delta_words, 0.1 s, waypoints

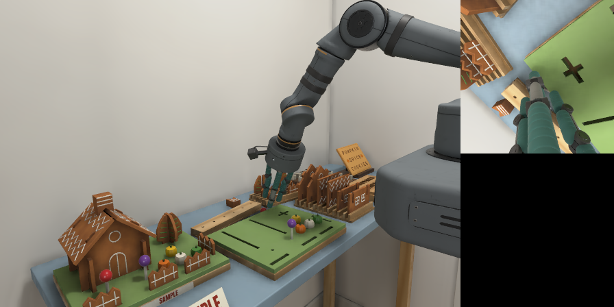R 115 319 899, -17 90 41, 68 41 -61, 35. Base. Camera 381, -1 19 98, 100 4 0

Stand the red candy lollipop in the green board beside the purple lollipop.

R left 6 down 2 away 8 tipnear 2 cw 4 tipleft 8 B500500500
